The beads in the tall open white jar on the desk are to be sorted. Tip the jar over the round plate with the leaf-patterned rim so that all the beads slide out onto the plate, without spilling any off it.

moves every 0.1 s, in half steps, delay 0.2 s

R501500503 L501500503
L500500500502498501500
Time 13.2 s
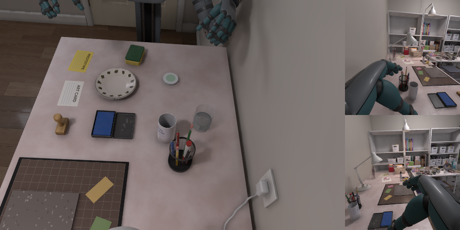C555 R429628434554563444462459417096t515488623i521606624m504606625r487607622l472604602e372648518 L538636424435563458480540590096t515512623i521394624m504394625r487393622l472396602e558678485

L496500499503494503500
L493500495504490506500
L490502492506484507500
L486506486510478508500
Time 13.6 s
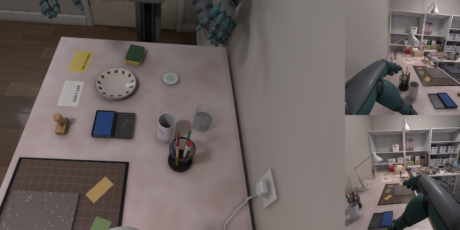C555 R429628434554563444462459417096t515488623i521606624m504606625r487607622l472604602e372648518 L537636423435563456475537590096t515512623i521394624m504394625r487393622l472396602e557679485

L481508482513474511500
L478510479513472511500
L478512479513470511500
L476516478511468510500
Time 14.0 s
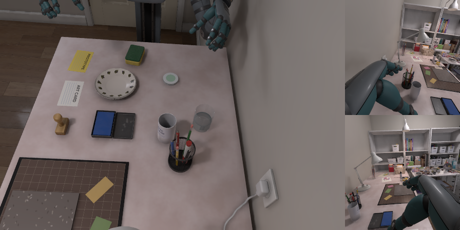C555 R429628434554563444462459417096t515488623i521606624m504606625r487607622l472604602e372648518 L534637419439562451459528587096t515512623i521394624m504394625r487393622l472396602e554679484

L475518476511468510500
L473522475511468510500
L472526473509468510500
L470530472508466507500e481500493
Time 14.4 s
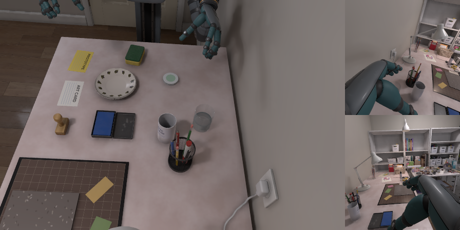C555 R429628434554563444462459417096t515488623i521606624m504606625r487607622l472604602e372648518 L528641413447562443437516576096t515512623i521394624m504394625r487393622l472396602e548679481

L468534471505466508500e489498494
L469540469503466510500e489498496
L466546466503466510500e489496494
L464552465499466508500e494494493
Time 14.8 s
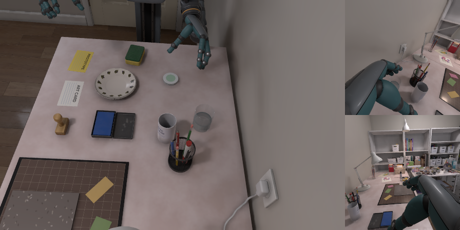C555 R429628434554563444462459417096t515488623i521606624m504606625r487607622l472604602e372648518 L521649406458562434419507558096t515512623i521394624m504394625r487393622l472396602e543679479

L466560464495468509500e484500496
L469564463490470511500e468512505
L473566464485472512500e459520513
L478560473482480508500e472516511
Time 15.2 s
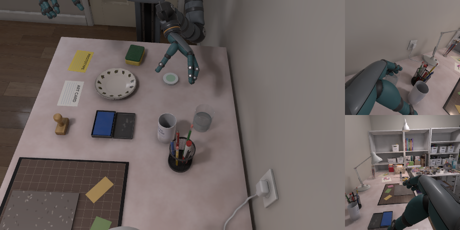C555 R429628434554563444462459417096t515488623i521606624m504606625r487607622l472604602e372648518 L514661397473559424407503535096t515512623i521394624m504394625r487393622l472396602e540678478

L486548480483486506500e493508506
L494536487487490506500e501502503
L499522491490494503500
L499512496495498502500
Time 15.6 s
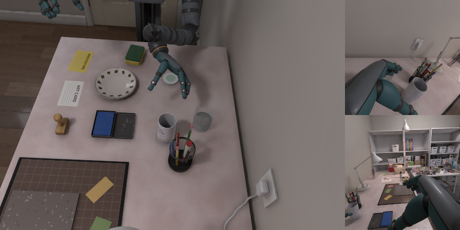C555 R429628434554563444462459417096t515488623i521606624m504606625r487607622l472604602e372648518 L509673390481547414402500521096t515512623i521394624m504394625r487393622l472396602e534682480

L500504500497500501500
hold
L503498503
Lm500501500r500501500
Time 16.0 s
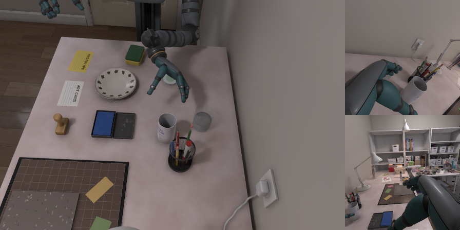C555 R429628434554563444462459417096t515488623i521606624m504606625r487607622l472604602e372648518 L509675389483544412402500520096t515512623i521394624m504394625r487393622l472396602e534682481

L504504495t500497501i500501500r500502500l500501501
L505512485t500490503i500505502m500503501r500505500l500503502
L507524470t500499500i500503501m500501500
L508534456t500488502i500509502m500505500r500505500l500504502
L507540445t500500499i500503500m500501499r500502500l500501501
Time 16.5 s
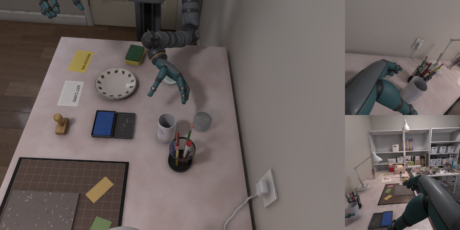C555 R429628434554563444462459417096t515488623i521606624m504606625r487607622l472604602e372648518 L509676387483544412402500520096t515509624i521396625m504395625r488396622l472397603e534682480

L506542443t500499500i500503500m500504500r500503500l500502501
L502536448t500501499i500501499m500505500r500504500l500502501
L499528455t500498500i500502500l500503502
L497518467t500496500i500504500m500505500r500505500l500503501
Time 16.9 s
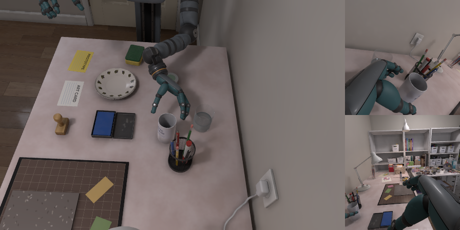C555 R429628434554563444462459417096t515488623i521606624m504606625r487607622l472604602e372648518 L510685375482544412402500520089t515504625i521402626m504398625r488400622l472400605e531679477

L497510480i500501500m500501500l500502501
L499506491t500487501i500506501m500503500
Lt500499500i500501500
Lt500491500i500504500m500503500
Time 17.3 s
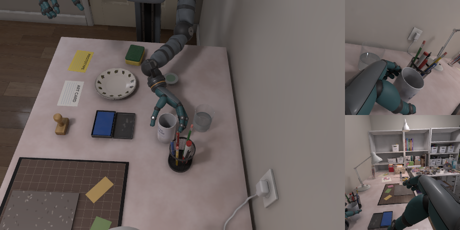C555 R429628434554563444462459417096t515488623i521606624m504606625r487607622l472604602e372648518 L510690367483544412402500520081t515501625i521406626m504404625r488406622l472404607e525673473

L503498503t500483499i500509500m500506500
Lt500504499i500499499m500501500
Lm500499500
hold
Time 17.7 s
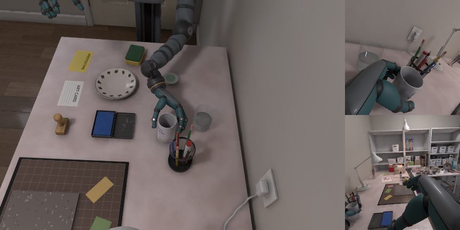C555 R429628434554563444462459417096t515488623i521606624m504606625r487607622l472604602e372648518 L509690367482544412402500520066t515490625i521411626m504408625r488406622l472405607e525673473

L505498504i500497500
Lt500502500
L505498504
hold
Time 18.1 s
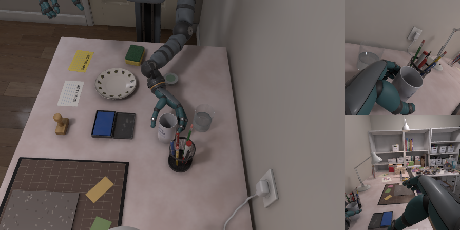C555 R429628434554563444462459417096t515488623i521606624m504606625r487607622l472604602e372648518 L510690367482544412402500520077t515499624i521407625m504407625r488406622l472405607e525673473

hold
Lt500496500i500503500m500503500r500504500l500503501
Lt500494500i500505500m500505500r500505500l500504502
Li500505500m500505500r500505500
Lt500495500i500505500m500505500r500505500l500506501
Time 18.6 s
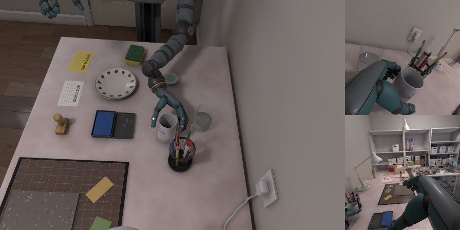C555 R429628434554563444462459417096t515488623i521606624m504606625r487607622l472604602e372648518 L510690367483544412402500520077t515499624i521407625m504407625r488407622l472406607e525673473

Lt500495500i500505500m500505500r500505500l500505501
Lt500495500i500505500m500505500r500505500l500503500
Lt500495500i500505500m500505500r500505500l500499499
Lt500495500i500505500m500505500r500505500
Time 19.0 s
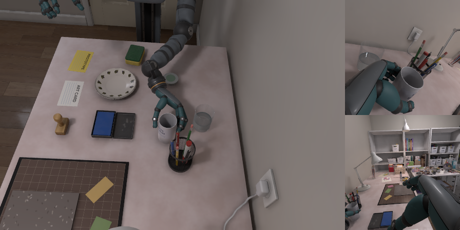C555 R429628434554563444462459417096t515488623i521606624m504606625r487607622l472604602e372648518 L510690367483544412402500520064t515493624i521414625m504414625r488414621l473415610e525673473

Lt500496500i500505500m500505500r500505500l499497498
Lt500501500i500501500m500505500r500505500l499497498
Lt500494500i500502500m500501500l499502498
Lt501485499i500505500m500501500r500501500l499504498
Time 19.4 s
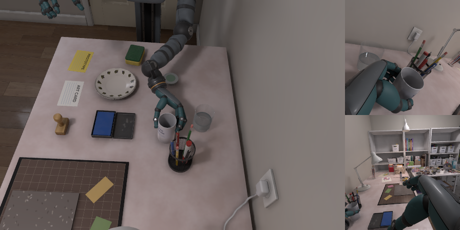C555 R429628434554563444462459417096t515488623i521606624m504606625r487607622l472604602e372648518 L510690367482544412402500520055t515489624i521419625m504419625r488420622l474417611e525673473

Lt501476497i500510499m500503499r500502500
Lt501478497
Li500513498m500507498l500502500
hold
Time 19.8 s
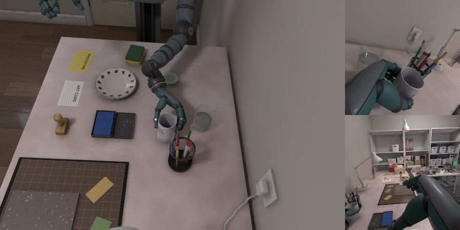C555 R429628434554563444462459417096t515488623i521606624m504606625r487607622l472604602e372648518 L510690367482544412402500520052t516486624i521419626m504419626r488420622l472422609e525673473

hold
L501486503t500479496i500512499m500506499
L501474503500502500500
L503468503502508494500
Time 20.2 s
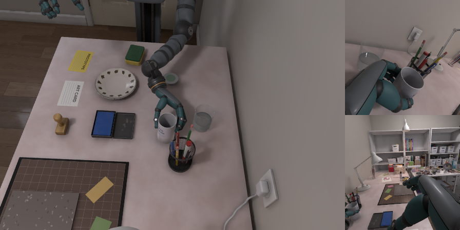C555 R429628434554563444462459417096t515488623i521606624m504606625r487607622l472604602e372648518 L510690367483544412402500520052t516487625i521420625m504420625r488421622l473423609e525673473

L503470503505516487500e527496495
L502474505504522482500
L502474507506526479500
L499476508508530477500
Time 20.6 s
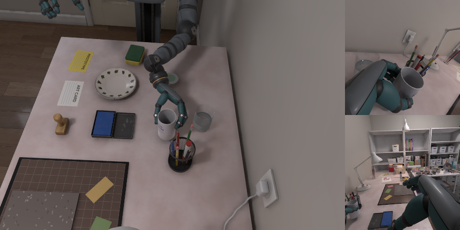C555 R429628434554563444462459417096t515488623i521606624m504606625r487607622l472604602e372648518 L510683367477548415405508530052t516487624i521420626m504420625r488420622l473423609e531673472

L497476509506530479500
L493478512506530479500
L493480514506530477500
L492480516506528477500
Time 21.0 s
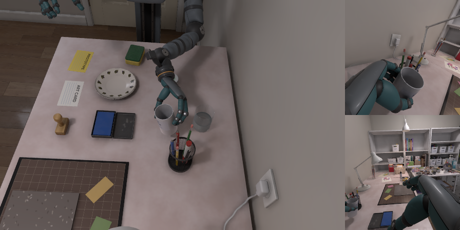C555 R429628434554563444462459417096t515488623i521606624m504606625r487607622l472604602e372648518 L509679369469556423415520549052t516487624i521420626m504420625r488420622l473423609e537673473

L489482519508528479500
L483484524508530479500e533480497
L482484525506530477500
L481486529506528477500
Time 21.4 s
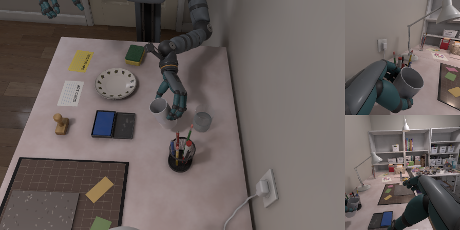C555 R429628434555563444462460417096t515488623i521606624m504606625r487607622l472604602e372648518 L505676373463566434432529567052t516487624i521420626m504420625r488420622l473423609e545671473

L478488532508528479500
L477490534508528479500
L474492537506530477500
L470494540506530477500
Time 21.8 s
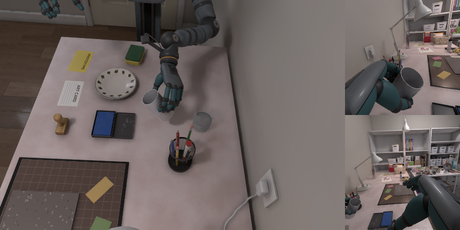C555 R429628434555563444462459417096t515488623i521606624m504606625r487607622l472604602e372648518 L500674379462576447455535582052t516487624i521420626m504420625r488420622l473423609e551667473

L470496540508528477500
L470498542508528479500
L468500546508528479500
L466502545506530477500t499479496i499512498e503478491
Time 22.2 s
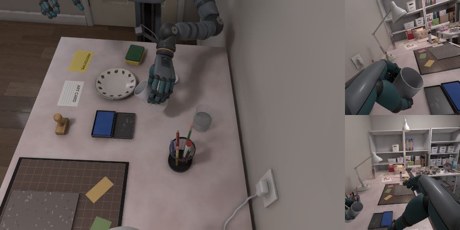C555 R429628434555563444462459417096t515488623i521606624m504606625r487607622l472604602e372648518 L493673388466585459481536591052t516487624i521420626m504420625r488420622l473423609e555664472

L465506545506530477500e500478489
L466508545508528479500
L466512545508528479500
L468514541508528477500
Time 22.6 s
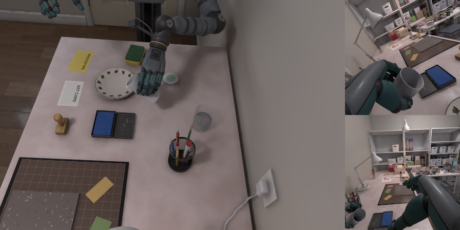C555 R429628434554563444462459417096t515488623i521606624m504606625r487607622l472604602e372648518 L486675398474592471508532594052t515487624i521420625m504420625r487420622l473423609e556660471

L468518540508530477500
L472520535506530479500
L476524530505528481500
L483522524506524483500
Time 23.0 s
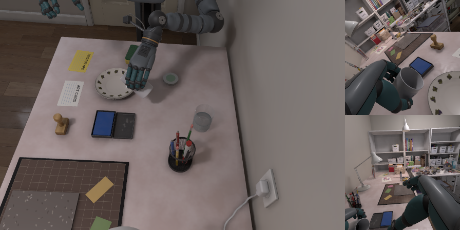C555 R429628434554563444462459417096t515488623i521606624m504606625r487607622l472604602e372648518 L479679408485597481533523591052t515487624i520420625m504420625r487420622l473423609e553657469

L489520517505518485500
L493516512504512489500
L497510508502508494500
L501504503501504498500
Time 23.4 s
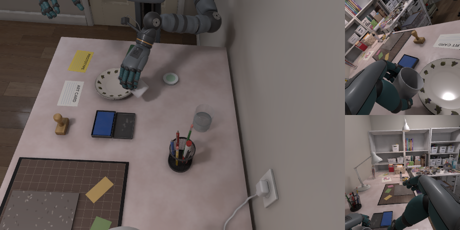C555 R429628434554563444462459417096t515488623i521606624m504606625r487607622l472604602e372648518 L475684412495599487551514585052t515487624i521420625m504420625r487420622l473423609e551656467

hold
L501498503
hold
hold
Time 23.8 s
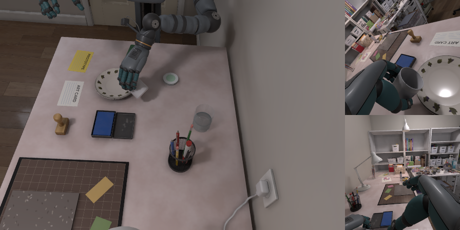C555 R429628434554563444462459417096t515488623i521606624m504606625r487607622l472604602e372648518 L475685413496599488553512584052t515487624i520420625m504420625r487420622l473423609e550656467

hold
L501500503497500497500
L501504504493500491500
L496510505488500485500
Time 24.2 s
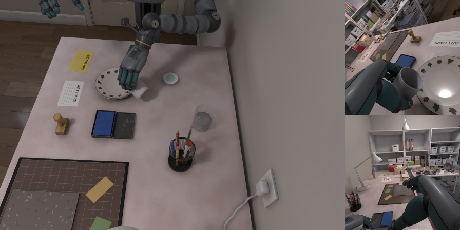C555 R429628434554563444462459417096t515488623i521606624m504606625r487607622l472604602e372648518 L475685413497599487553512584052t515487624i520420625m504420625r487420622l473423609e550656467

L493516506484502479500
L490520509482502474500
L490518511480500473500
L490514511481500476500
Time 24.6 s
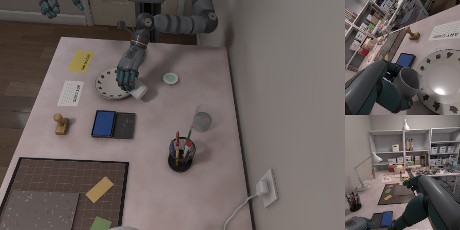C555 R429628434554563444462459417096t515488623i521606624m504606625r487607622l472604602e372648518 L474688413510597478556513582052t515487624i520420625m504420625r487420622l473423609e547656466

L492510510483500477500
L495506509484500479500e473492492
L495502507485500482500
L495500507487500483500
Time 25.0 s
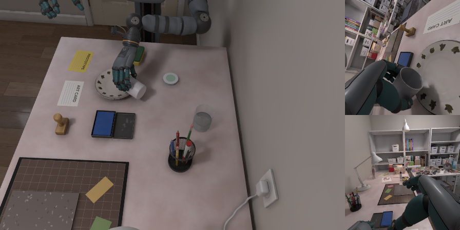C555 R429628434554563444462459417096t515488623i521606624m504606625r487607622l472604602e372648518 L472691414527590465558514580052t515487624i521420625m504420625r487420622l473423609e540656465

L495500507490500486500t501479497i500511499r500504499
L496498505491500488500
L498498506491500488500
L498496506491500488500
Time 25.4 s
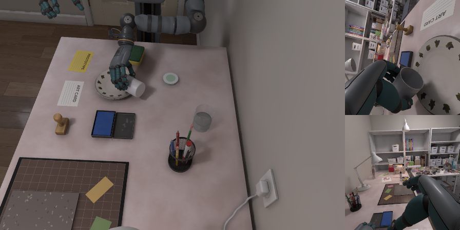C555 R429628434554563444462459417096t515488623i521606624m504606625r487607622l472604602e372648518 L471691415538582457560514579052t515487624i521420625m504420625r487421622l473423609e536655463

L498496506493502491500
L498496506493500491500
L498496506493500491500
L496496505493500491500
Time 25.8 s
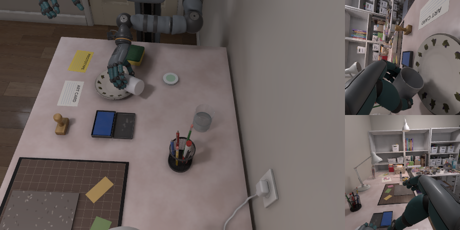C555 R429628434554563444462459417096t515488623i521606624m504606625r487607622l472604602e372648518 L471690416544576452561514578052t515487624i521420625m504420625r487421622l473423609e532654463

L498496506493500489500
L495496507493500489500
L495496507493500491500
L498496506493500491500
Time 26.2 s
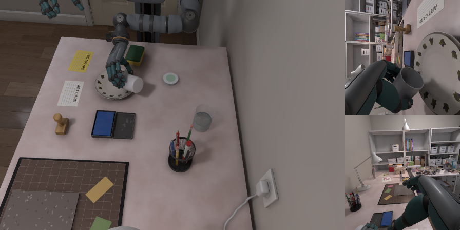C555 R429628434554563444462459417096t515488623i521606624m504606625r487607622l472604602e372648518 L470689416550570448562513577052t515487624i521420625m504420625r487421622l473423609e529654463

L498496506491500490500
L498496506491500490500
L496496505493500491500
L498496506493500491500
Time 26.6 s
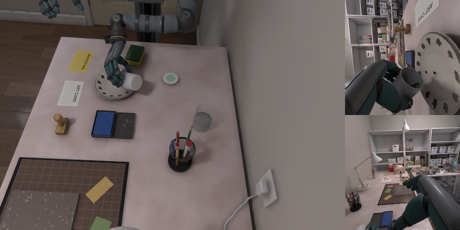C555 R429628434554563444462459417096t515488623i521606624m504606625r487607622l472604602e372648518 L469689417555562444563513576052t515487624i521420625m504420625r487421621l473423609e525654463

L498496506493500489500
L496496505493500489500
L496494505493500491500
L495494507493500491500e485510505
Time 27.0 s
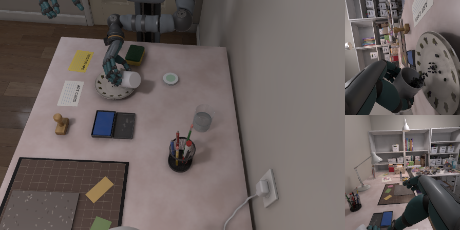C555 R429628434554563444462459417096t515488623i521606624m504606625r487607622l472604602e372648518 L468688417560554441564512576052t515487624i521420625m504420625r487421621l473423609e521653463

L497494508491500488500e485514507
L497492508491500488500t499479497r501503499e483510506
L495490507491500488500e483508506
L498492506491500490500e487510506
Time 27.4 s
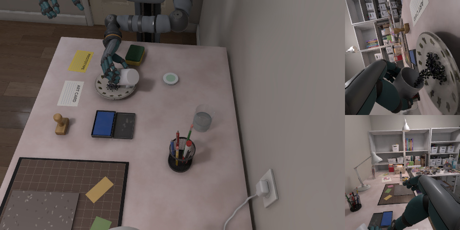C555 R429628434554563444462459417096t515488623i521606624m504606625r487607622l472604602e372648518 L467686418563546438565511575052t515487624i521420625m504420625r487421621l473423609e519655464

L499494504494500493500e490508505
L501496503497500497500
R501498503 L501498503
hold
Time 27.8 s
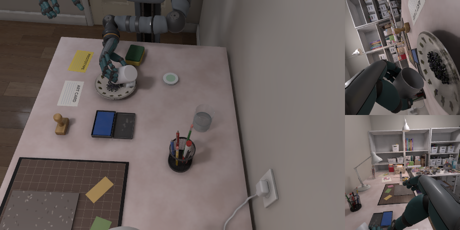C555 R429628434554563444462459417096t515488623i521606624m504606625r487607622l472604602e372648518 L466684419566539436566511575052t515487624i521420625m504420625r488420621l473423609e516656465

hold
L504494501499498504500
L507490498498496512500e505512504
L511482493495494519500e511520506
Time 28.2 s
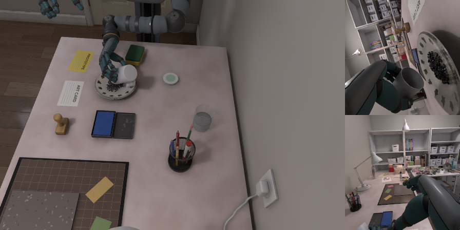C555 R429628434554563444462459417096t515488623i521606624m504606625r487607622l472604602e372648518 L466684419566538436566511575052t515487624i521420625m504420625r488420621l473423609e516656465

L515478488490490526500e512514502
L517476483489488530500e513506500
L520474480490488533500
L523476479490488534500
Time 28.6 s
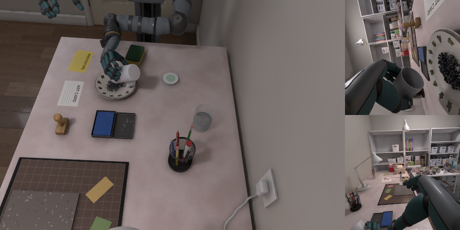C555 R429628434554563444462459417096t515488623i521606624m504606625r487607622l472604602e372648518 L468681417563546438558525577052t515487624i521420625m504420625r488420621l473423609e518659466

L525480477490488534500
L526482475488488534500
L529482472488488534500
L530484471490488533500
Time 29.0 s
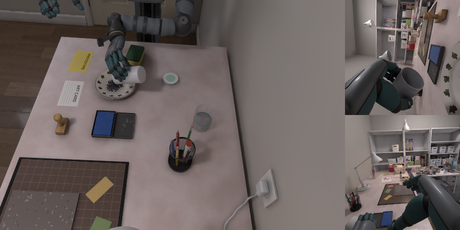C555 R429628434554563444462459417096t515488623i521606624m504606625r487607622l472604602e372648518 L472677411555557439541545579052t515487624i521420625m504420625r488420621l473423609e523660466

L533486469490486533500
L533488467488486534500
L533490467488488534500e519502501
L533492467490488534500e520496497
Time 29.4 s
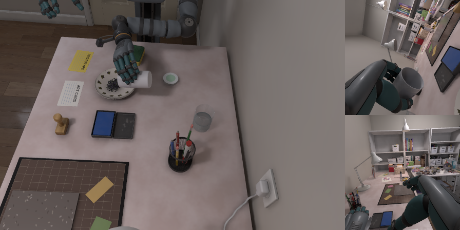C555 R429628434554563444462459417096t515488623i521606624m504606625r487607622l472604602e372648518 L479674404546565439520559578052t515487624i521420625m504420625r488420621l473423609e527662466

L536492466490488534500e518496498
L534494466490488533500e515502501
L536494466490488533500e512506502
L535498468488488534500e511508504
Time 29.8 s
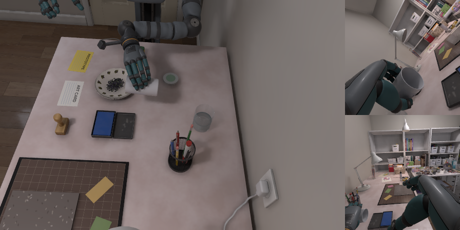C555 R429628434554563444462459417096t515488623i521606624m504606625r487607622l472604602e372648518 L485672396533571437496567574052t515487624i521420625m504420625r488420621l473423609e532662466

L535498468488488534500
L533500467490488534500
L533502467490488534500
L533504469488486532500t501479497r500503500
